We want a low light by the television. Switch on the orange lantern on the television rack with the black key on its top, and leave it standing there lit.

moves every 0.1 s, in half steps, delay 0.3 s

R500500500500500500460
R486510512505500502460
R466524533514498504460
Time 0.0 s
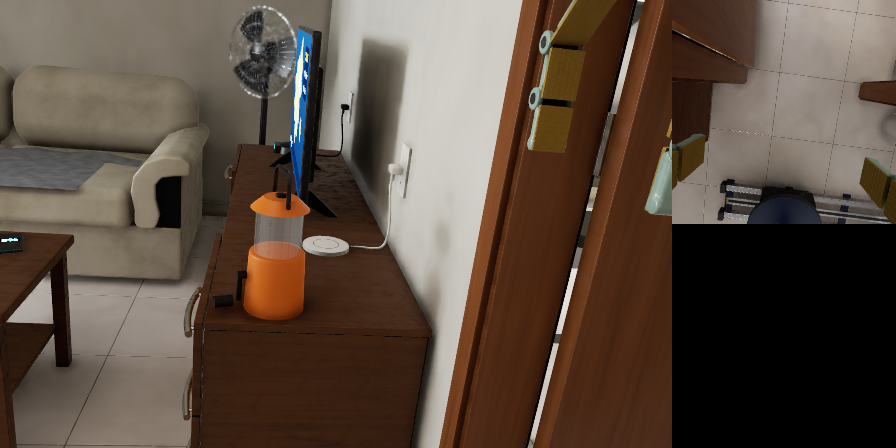C519 R553526364500600500511500401176e461372340

R447536553521496504500
R439540566525496504460
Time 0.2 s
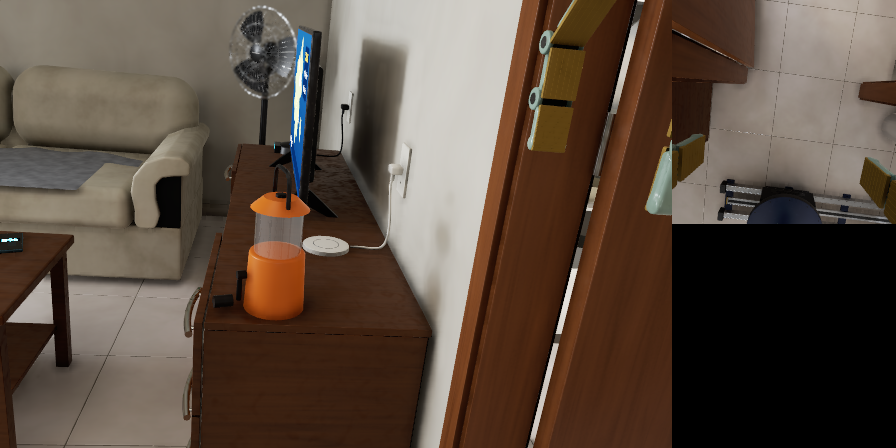C519 R553526364500600500511500401176e461372340

R435540573525496504460
R433538577522494502460
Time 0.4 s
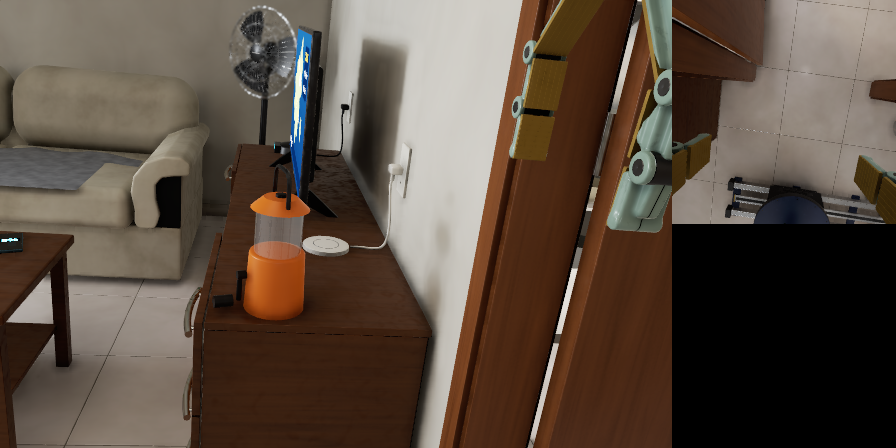C519 R549529368498600506512506401159e460372341

R431538578518492499460
R431538578515492498460
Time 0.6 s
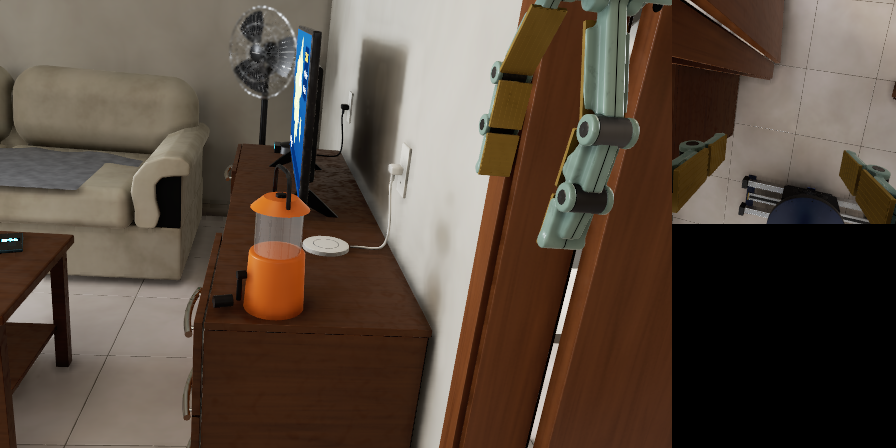C519 R542534376497599514513514402136e460371341

R432540575510492497460
R430540571507490496460
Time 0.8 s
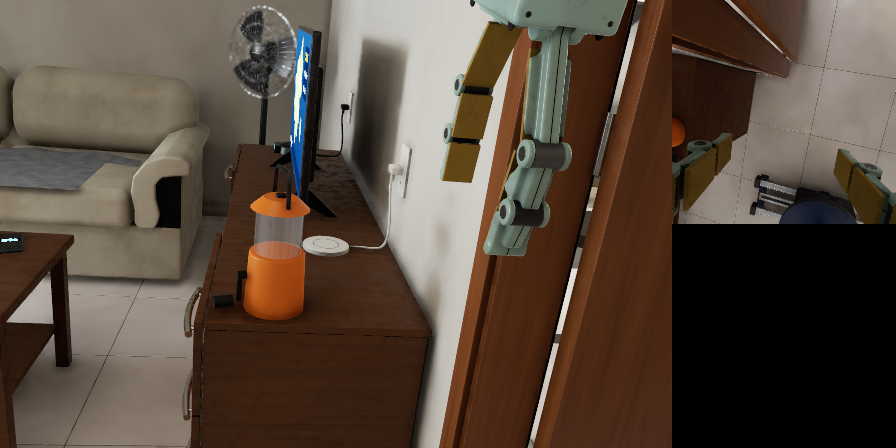C519 R535538384497598520515520403119e459371343

R427540571504490495463
R428542568501490493500
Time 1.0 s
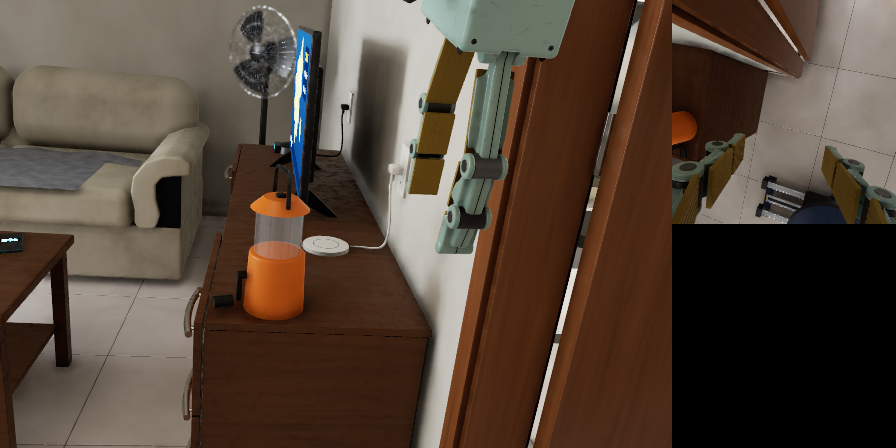C519 R527542392497597524518524405090e457370347

R426544569498490492500
R425544567495488491500
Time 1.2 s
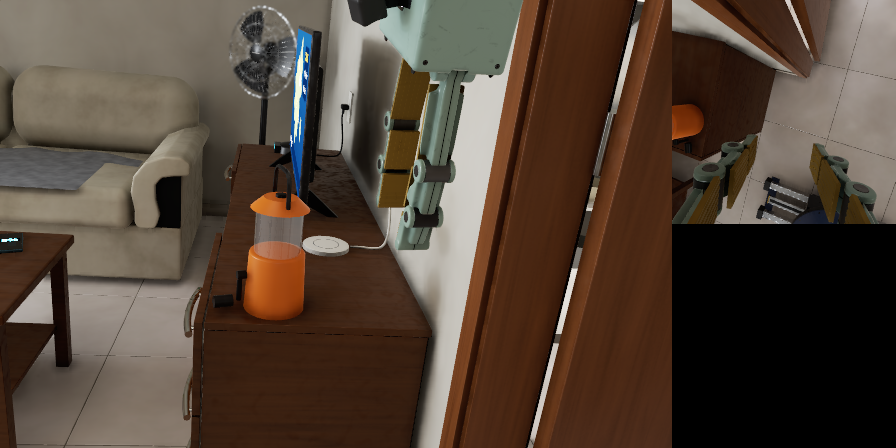C519 R520546400498597525522525406061e456370351

R428546563495488491500
R425546563494488490500
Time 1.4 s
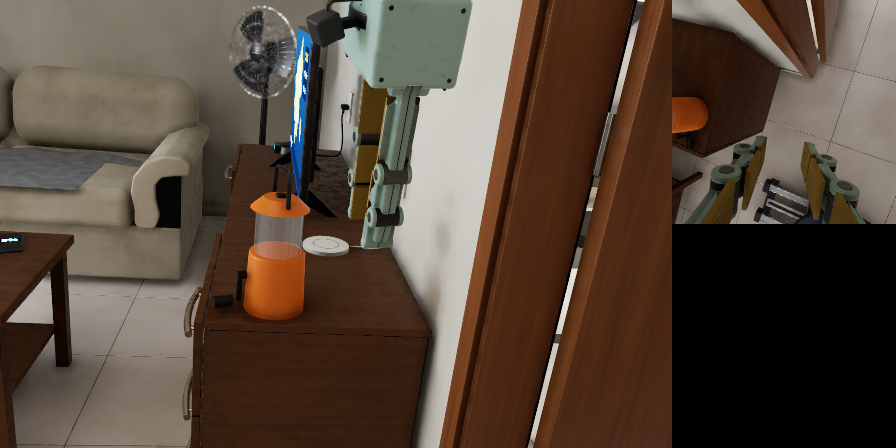C519 R512551407500597524527523406046e453370357

R425546563493488488500
R426546564494488485500
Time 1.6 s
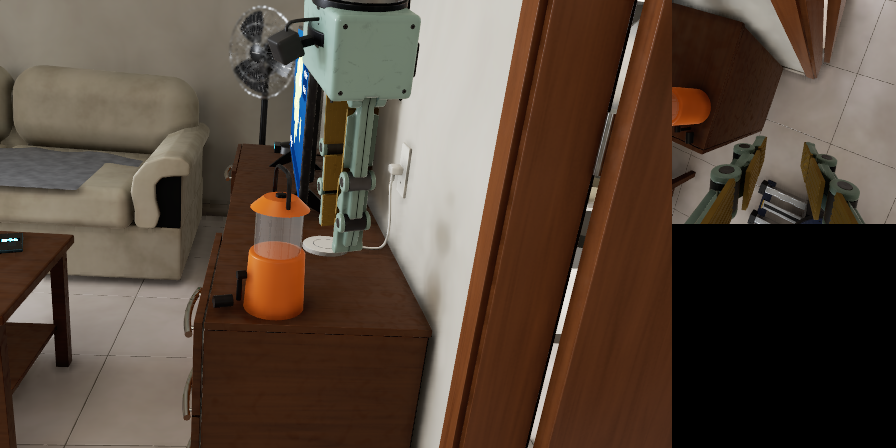C519 R504556414503597522532520407046e451371364

R429548565495490482500
R431548566494490481500
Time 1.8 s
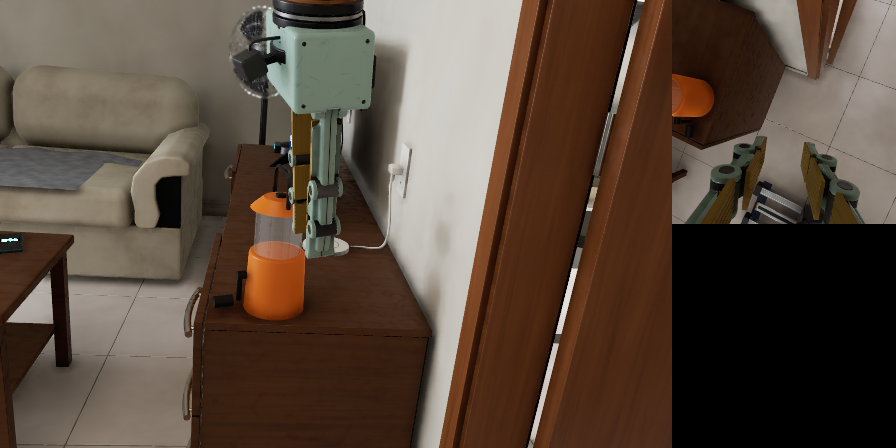C519 R496561420506598520536516408046e448372372

R434546567495492480500
R440542568497492479500
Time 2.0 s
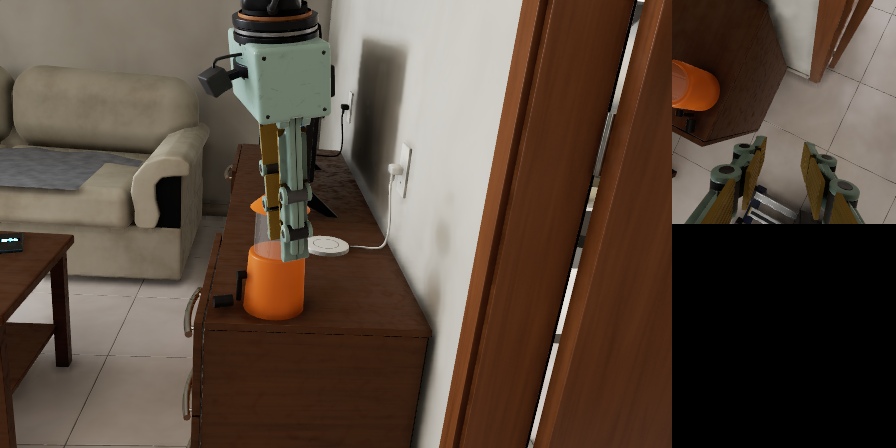C519 R488567427512598518541512410046e444374381

R442542572501494477500
R443540573501494474500
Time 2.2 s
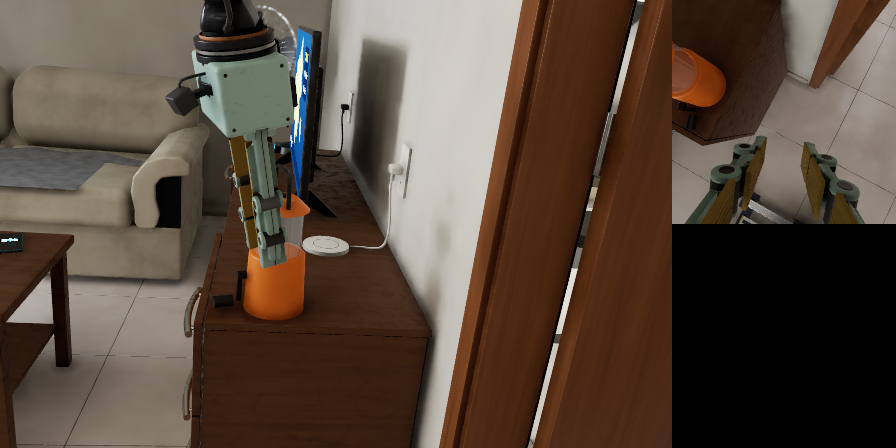C519 R481572434518597516545506411046e440377392

R443540573504496470500
R445540574507498468500
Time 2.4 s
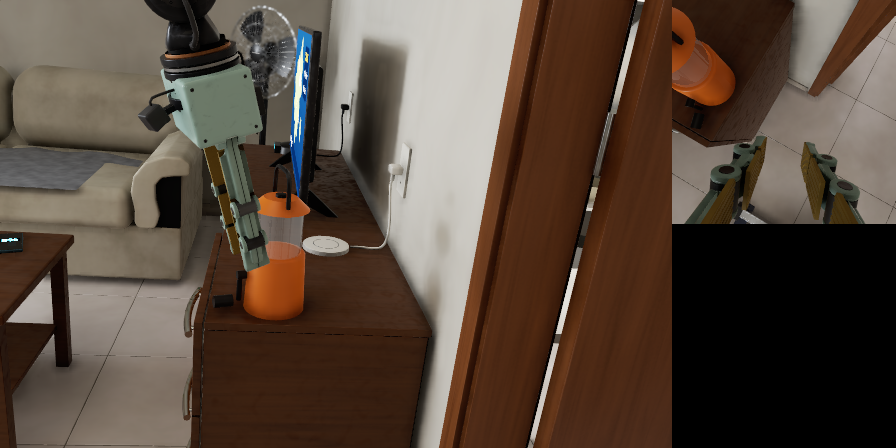C519 R474577441526595516547502412046e434381402

R445538574511500466500
R449536572514502464500
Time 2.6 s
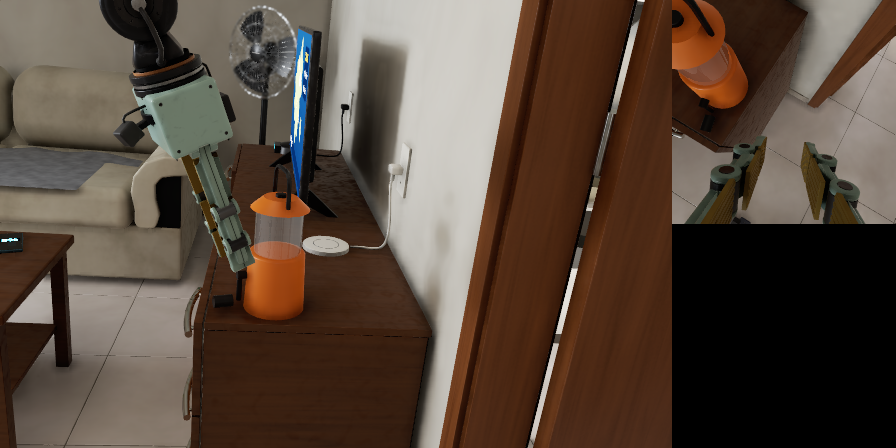C519 R468581449535592516549497413046e428386413

R452530566517504465500
R457524558520504466500
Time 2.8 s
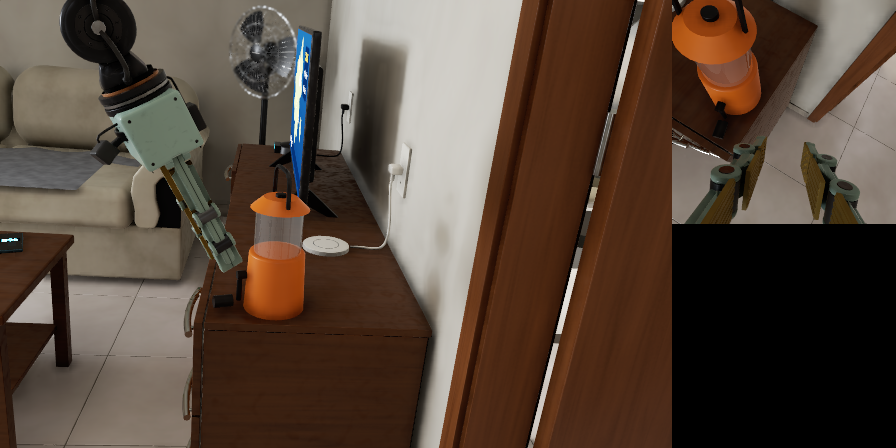C519 R462586457545587519548494413046e420393425

R461516549522504465500
R465512540522504465500
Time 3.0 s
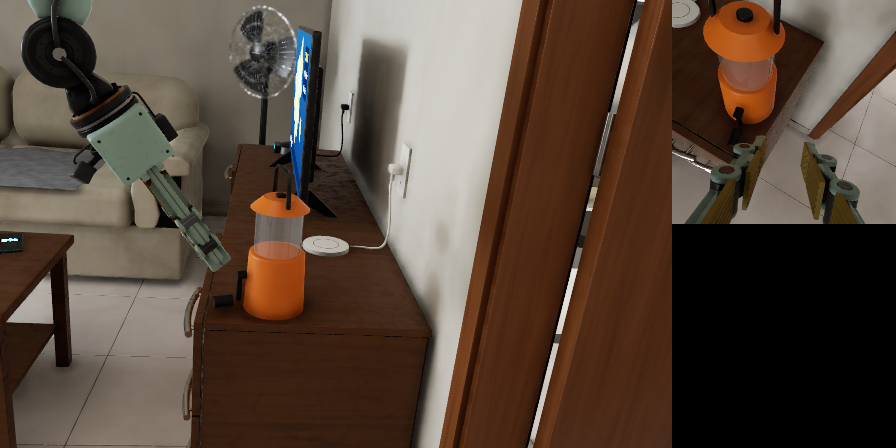C519 R456589464555580523547493412046e410401437

R465508531524504466500
R465504524524502466500
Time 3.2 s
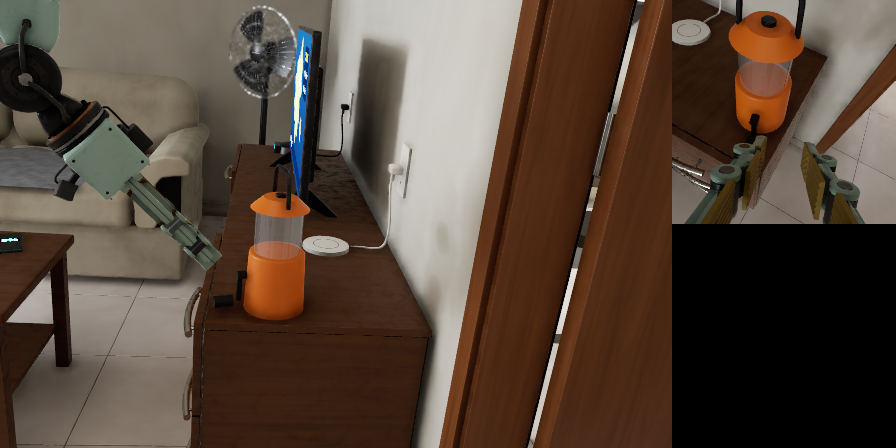C519 R452591470565571527544494411046e401410447

R470502517522502469500
R484500509514502481500
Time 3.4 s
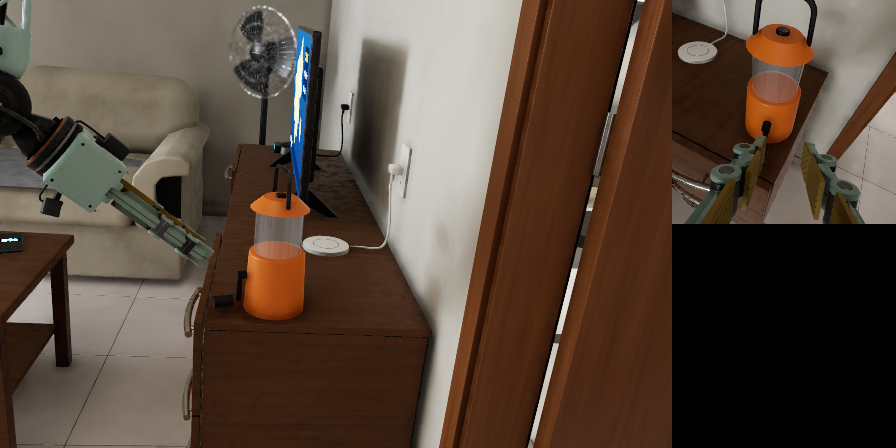C519 R448592473573561531542496410046e391420455

hold
R502502499
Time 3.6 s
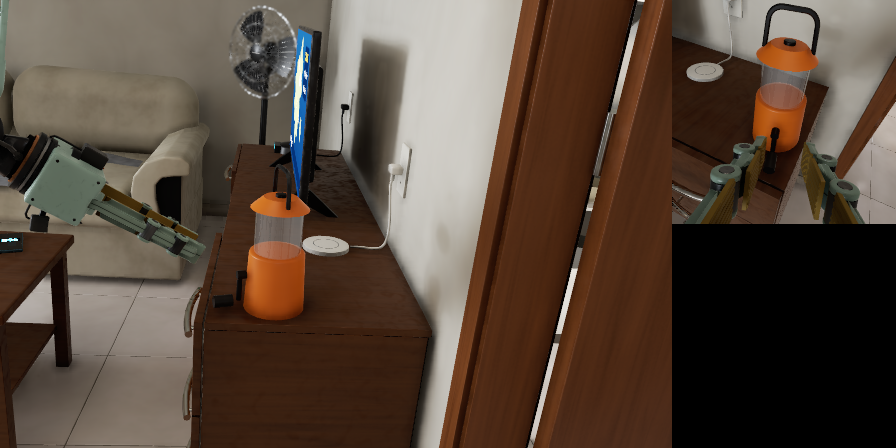C519 R444592476579551535542499409046e383430462

hold
hold
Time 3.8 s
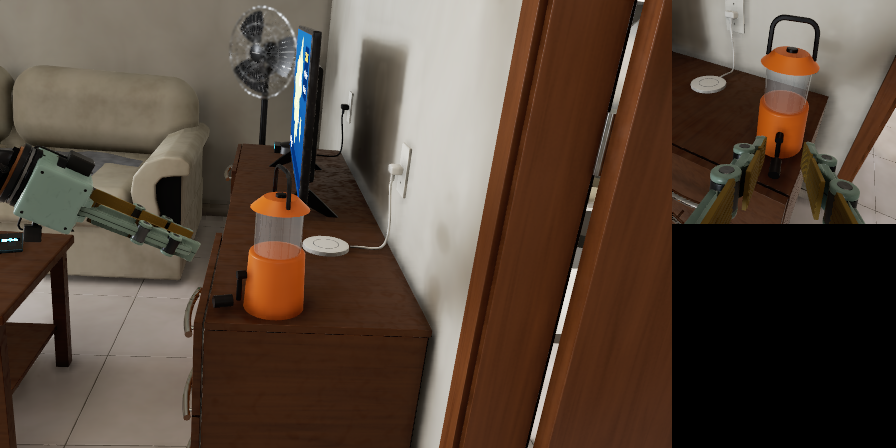C519 R443592476582545537541500409046e377437466

hold
R503500501
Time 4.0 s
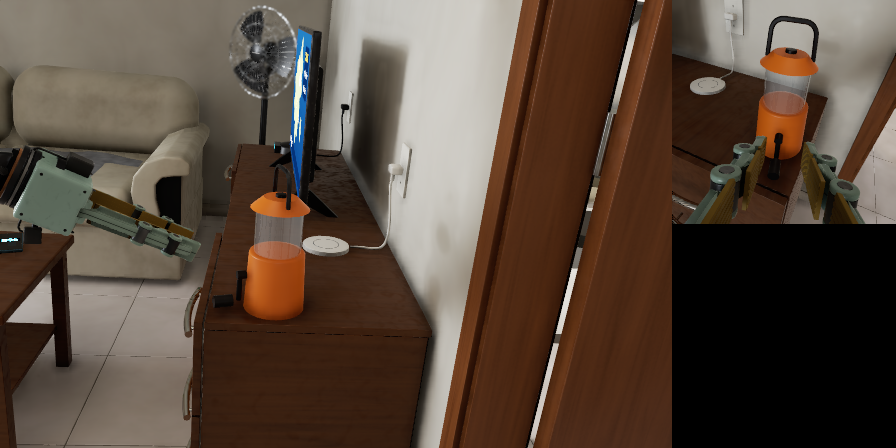C519 R443592476582544537541500409046e377439466

hold
hold
hold
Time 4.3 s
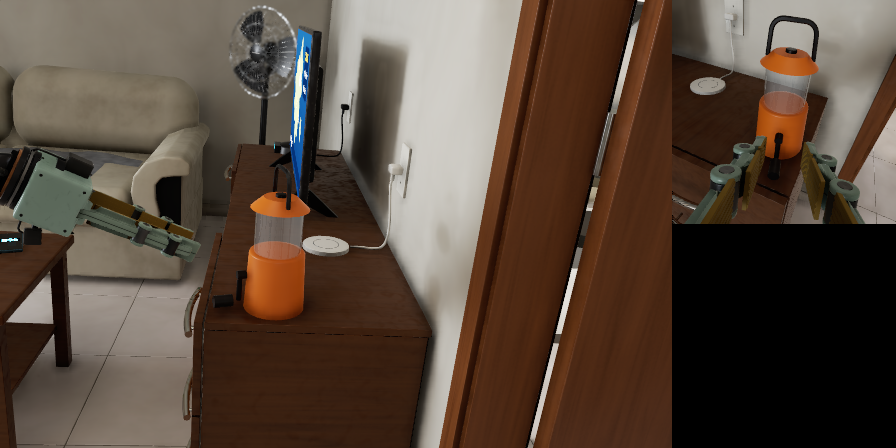C519 R443592476582544537541500409046e377439466

R508526507
R517554514499502498500
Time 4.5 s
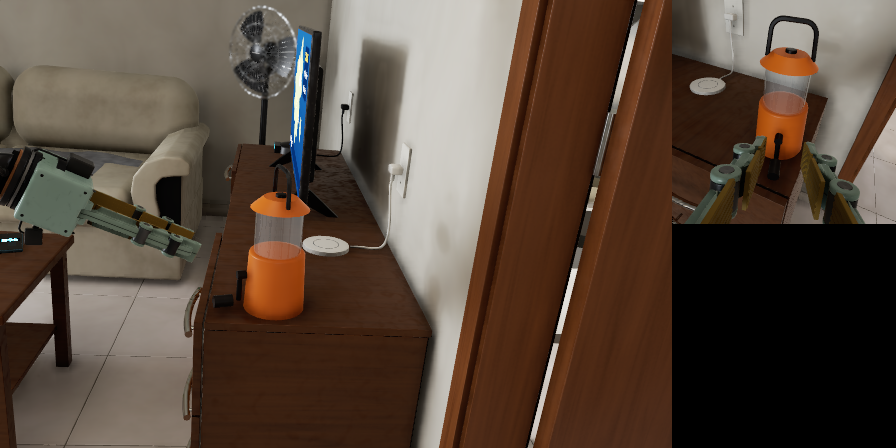C519 R443592476582544537541500409046e377439466

R525572520
R528570521
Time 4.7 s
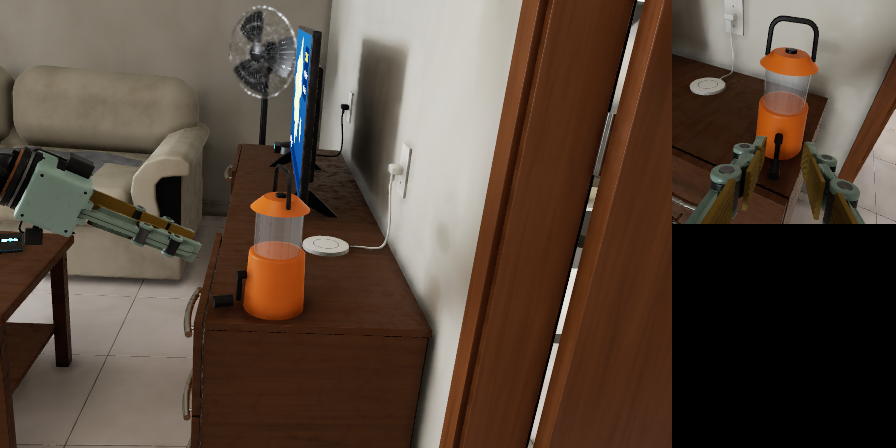C519 R443592476582544537541500409046e377439466

R536568523501500502500
R541562525
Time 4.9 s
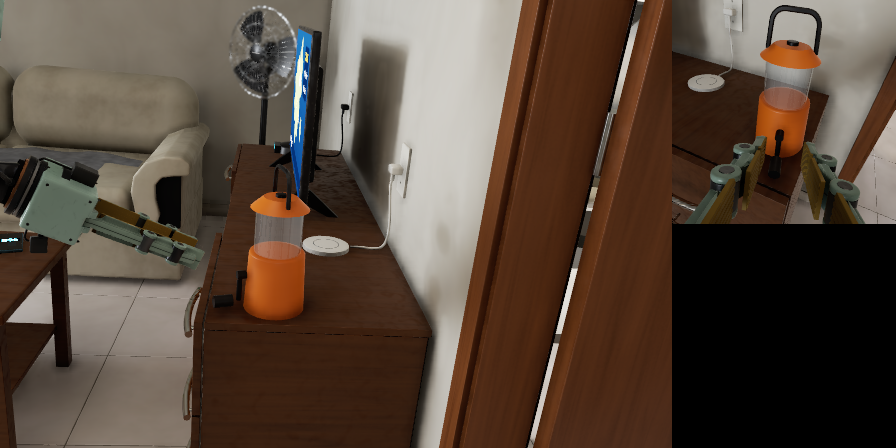C519 R445598478582544536540500408046e379445468

R545550523
R541538520
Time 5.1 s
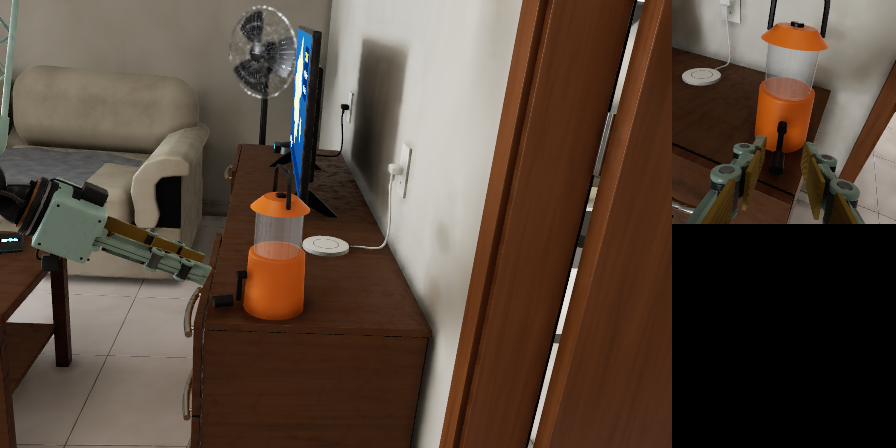C519 R448606480583543535539499408046e381453470

R534524515
R526516510
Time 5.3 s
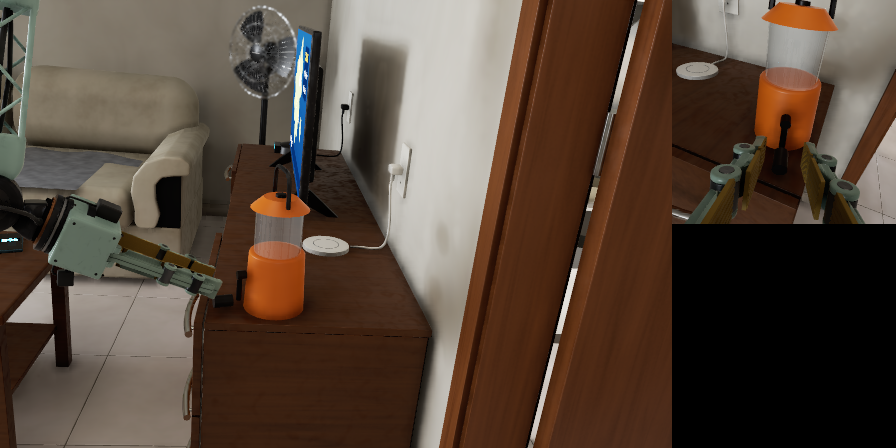C519 R453612483583543535539500408046e386459471

R515506506
hold
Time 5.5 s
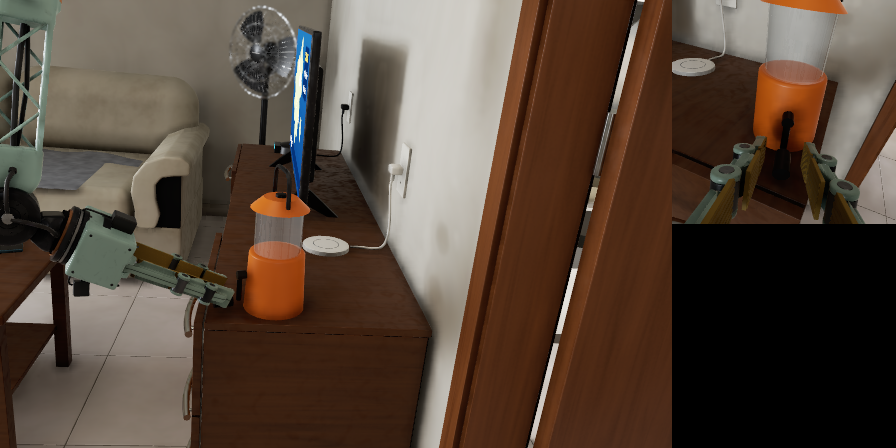C519 R457617485583543535538500408046e390463471

R500498500500500500500
R500500500500500500473
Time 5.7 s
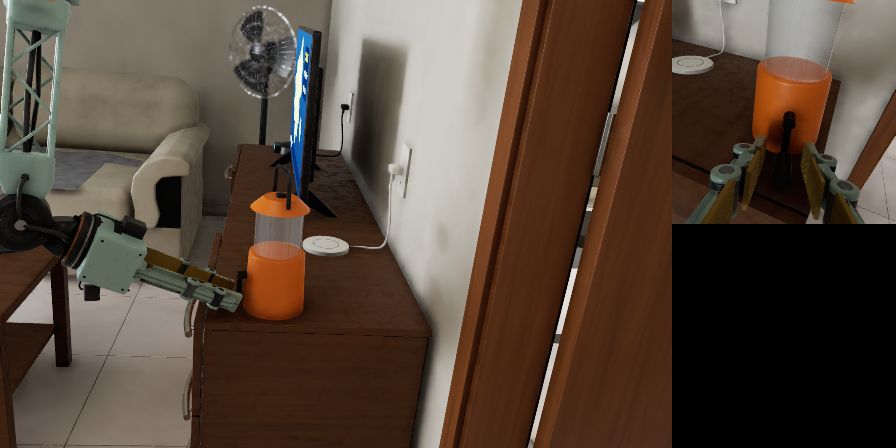C519 R460619487583543535539500408046e393465470

hold
hold
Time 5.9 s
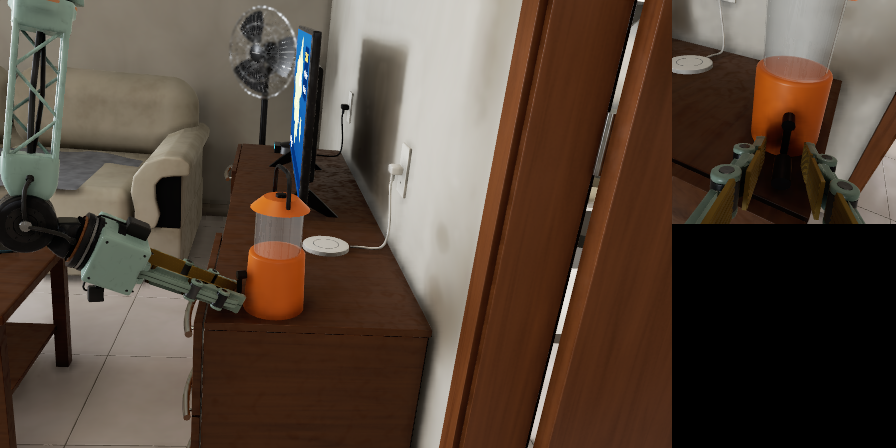C519 R461619487583544535539500408046e394465470

hold
hold
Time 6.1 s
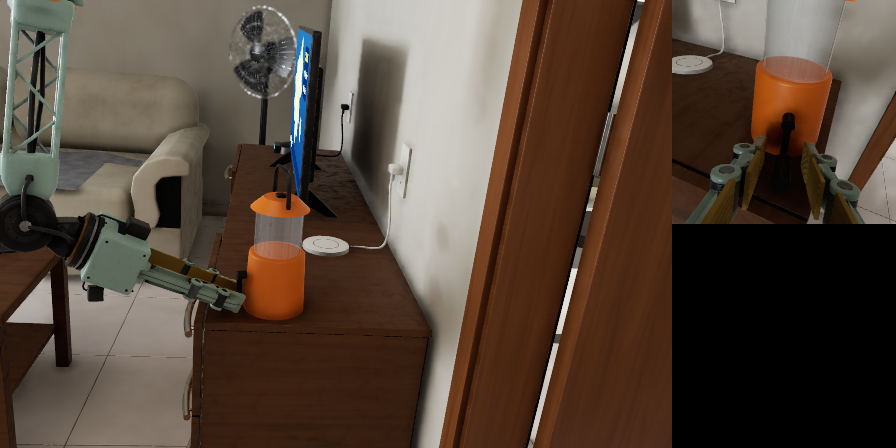C519 R461619487583544535539500408046e394465470

R500498500500500500495
hold
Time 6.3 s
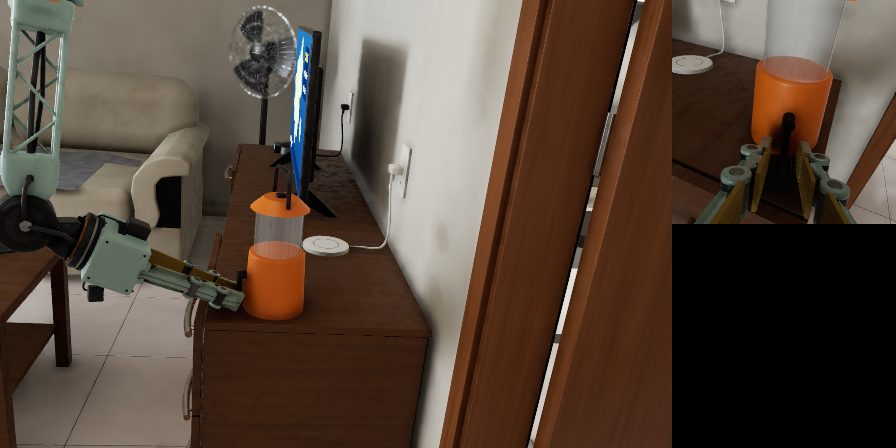C519 R461619487583544535539500408024e394465470

hold
hold
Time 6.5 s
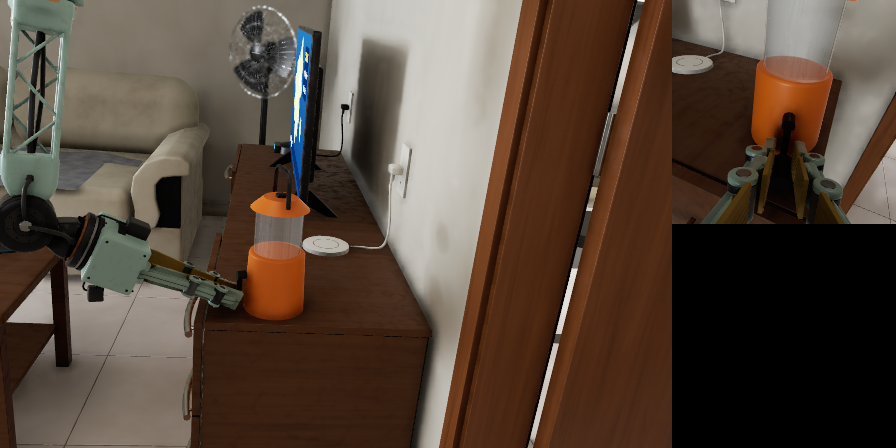C519 R461619487583544535539500408021e394465470

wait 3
R497498499
R497496499
hold
hold
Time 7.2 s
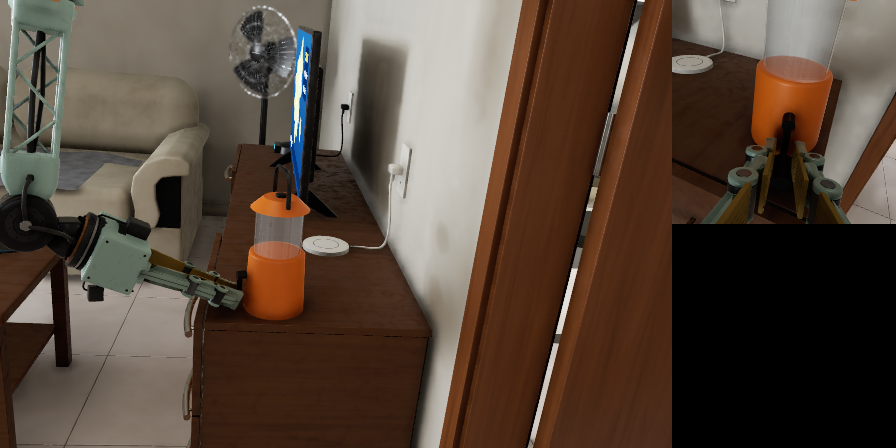C519 R461619487583544535539500408021e394464470

hold
R495498507526500510500
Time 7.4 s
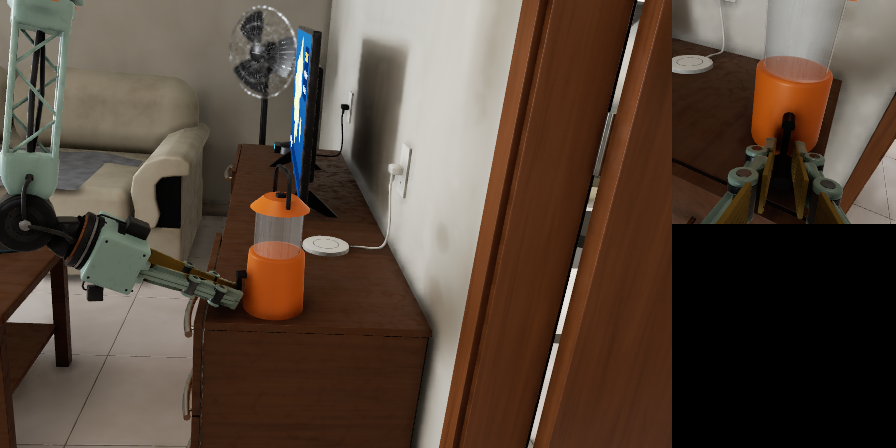C519 R461619487583544535539500408021e394464470

R493496516553500521500
R493494516566498527500
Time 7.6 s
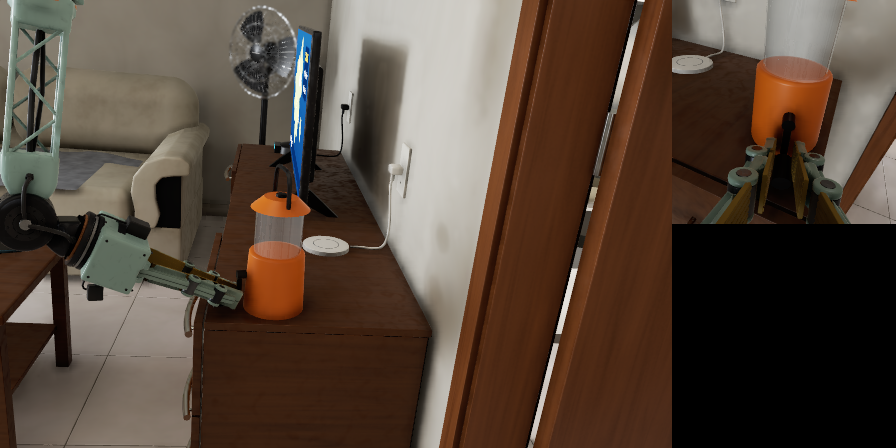C519 R461619487583544535539500408021e394464470

R493492516570498527500
R493490516573498528500
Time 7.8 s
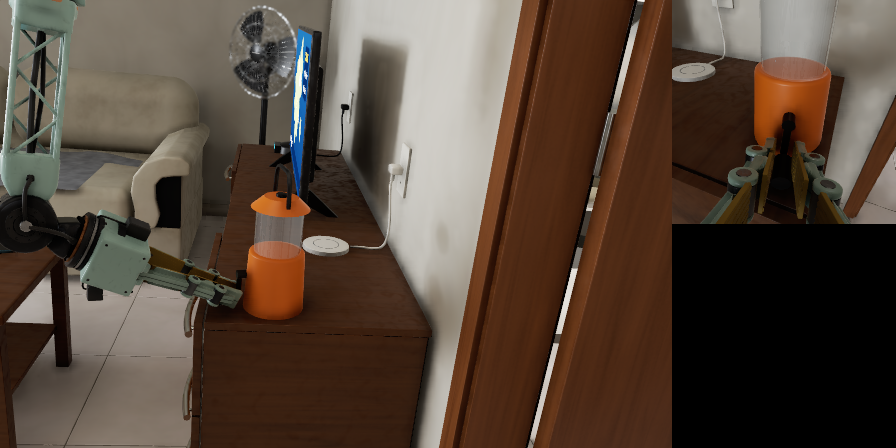C519 R460619488581543540538514409021e395464470

R493488516577498530500
R494484515578498529500
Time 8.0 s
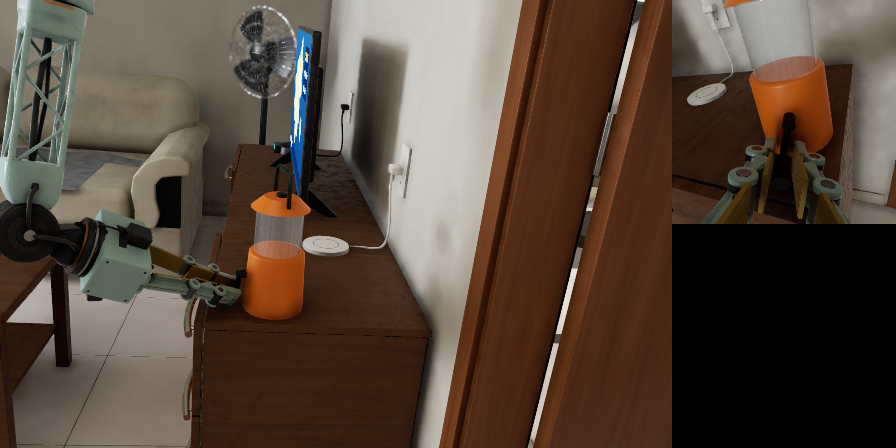C519 R459618490576541550535539415021e400466469

R497492504534498511500
R503508494473498485500
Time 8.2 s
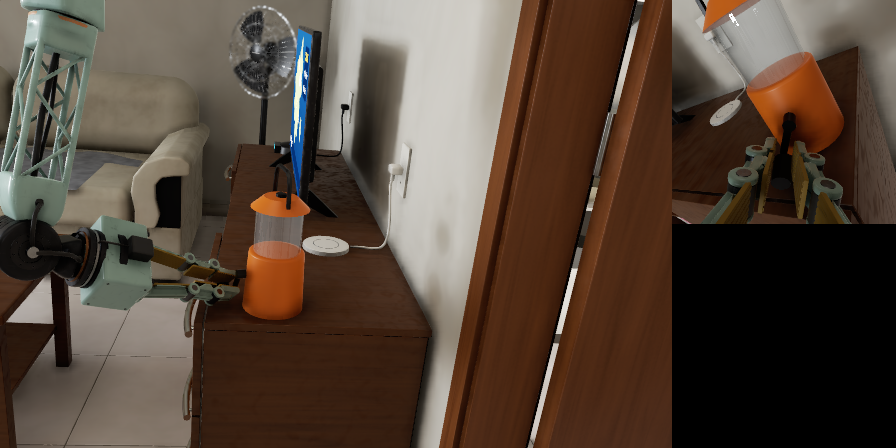C519 R459617492572534560529564429021e405471468

R507514484434500473500
R506514483424502471500
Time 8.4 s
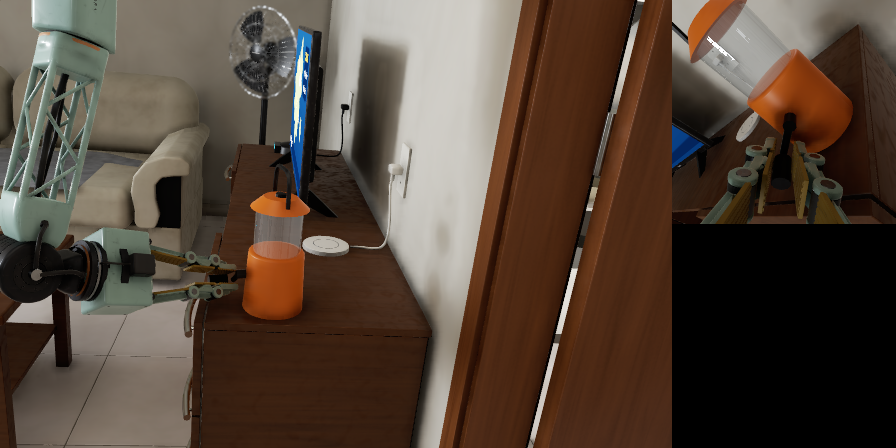C519 R458615493569526568521582446021e410478467

R505510481424504471500
R505506481429504471500
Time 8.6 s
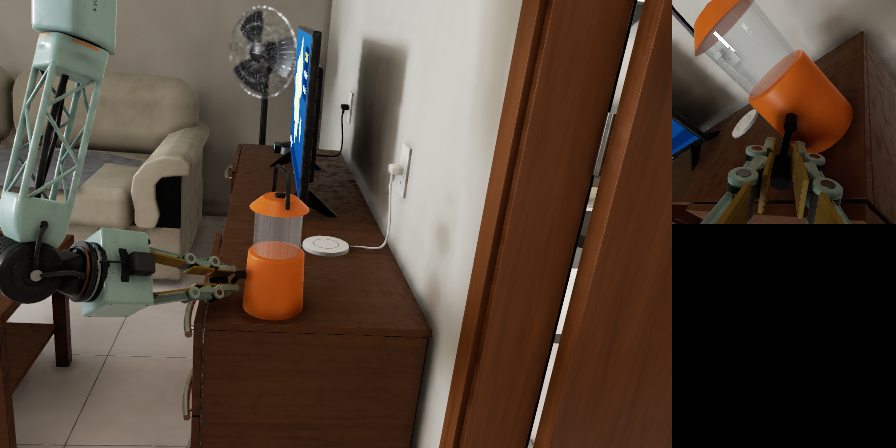C519 R459616492570530564530570435021e410478467

R505504481433504474500
R505500481435504474500
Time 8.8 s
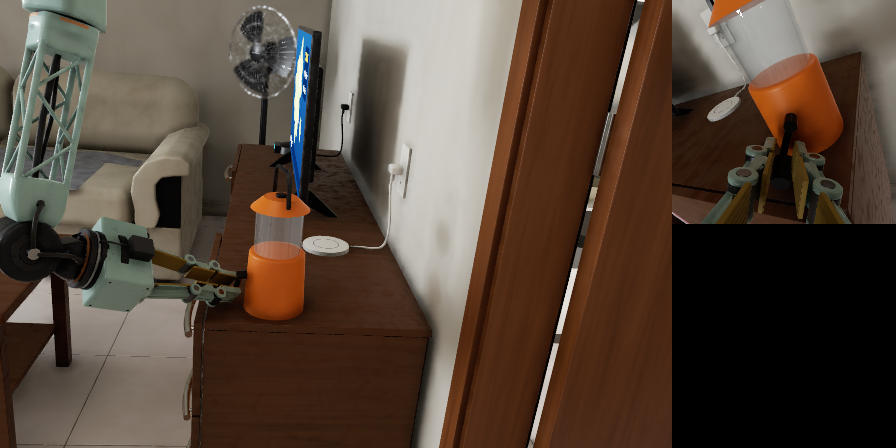C519 R460618490574538555536546419021e406472468

R505496481435504474500
R504494482436502476500
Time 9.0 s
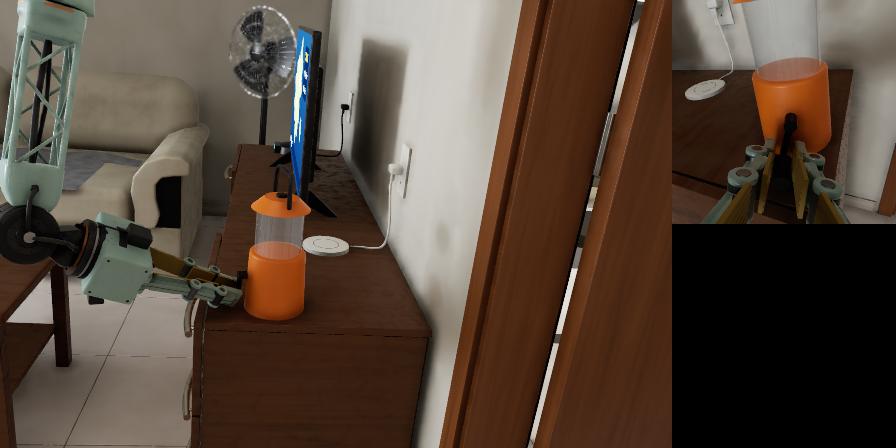C519 R460619488579542544540520410021e400467469

R504492482438502475500
R503490485437502473500
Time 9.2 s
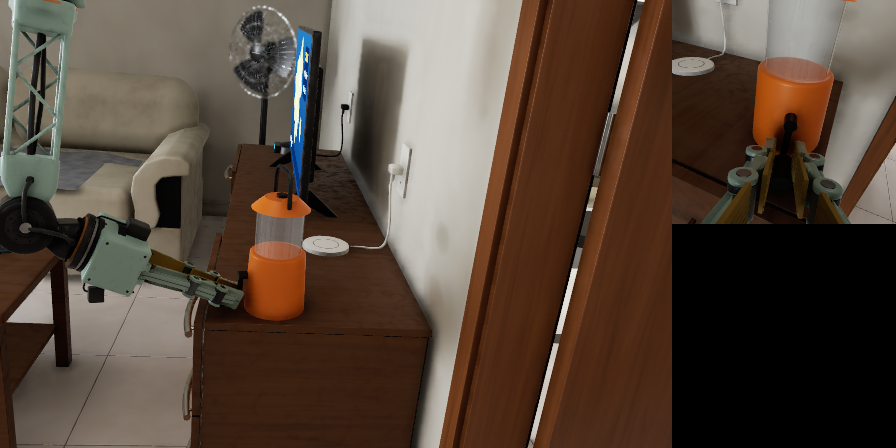C519 R461619486584543534540494408021e395465470

R503486485439502472500
R503486485437500473500
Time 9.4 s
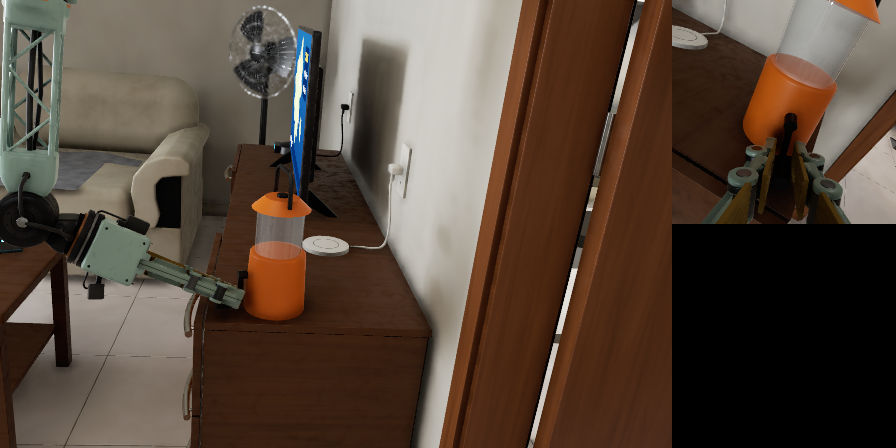C519 R462618485588542523538470413021e390465471

R501484486436500472500
R501486490451500477500
